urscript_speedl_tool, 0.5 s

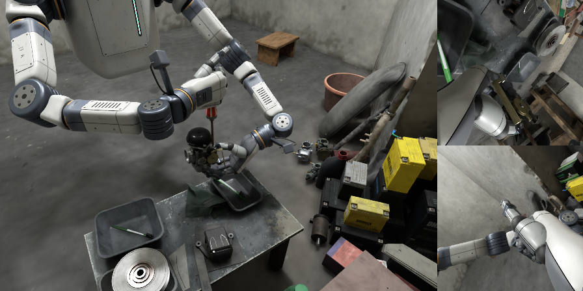R -34 286 628, -10 6 99, 100 -1 10, 0, tips 67 94 80, 22 42 70, 5 41 71, -11 37 69, -29 45 73. L -33 511 551, -95 -23 -20, 18 -95 25, 50, tips 12 -14 124, 23 -70 125, 5 -87 125, -17 -85 121, -26 -73 108. Camera 916, -1 64 77, 100 2 0

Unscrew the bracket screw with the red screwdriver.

speedl(in_tool([-0.002, 0.089, -0.019, -1.19, -0.02, 0.07]), a=5) # right
rq_move(255) # right
set_thumb([0.000, 0.000, 0.000]) # right
set_index([0.000, 0.000, 0.000]) # right
set_middle([0.000, 0.000, 0.000]) # right
set_ring([0.000, 0.000, 0.000]) # right
set_little([0.000, 0.000, 0.000]) # right
speedl(in_tool([0.010, 0.000, -0.004, 0.12, 0.56, 0.14]), a=5) # left
rq_move(162) # left
set_thumb([0.000, 0.000, 0.000]) # left
set_index([0.000, 0.000, 0.000]) # left
set_middle([0.000, 0.000, 0.000]) # left
set_ring([0.000, 0.000, 0.000]) # left
set_little([0.000, 0.000, 0.000]) # left
